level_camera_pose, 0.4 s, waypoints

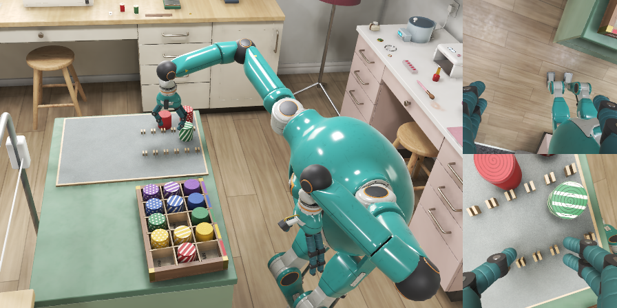R -167 1127 1557, 3 100 6, 99 -2 -14, 56, tips 0 -37 145, 12 36 147, -12 36 147. L 236 995 860, 0 100 1, -43 -1 90, 126, tips 0 75 145, 12 -74 147, -12 -74 147. Base. Camera 1242, 4 63 78, 100 -6 0
R458782639503600506599498486056t500500500i500500500m500500500 L559749465500600501457499590126t500500500i500500500m500500500 B500500500

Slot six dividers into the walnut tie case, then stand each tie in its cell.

R448782671501600499589498455057
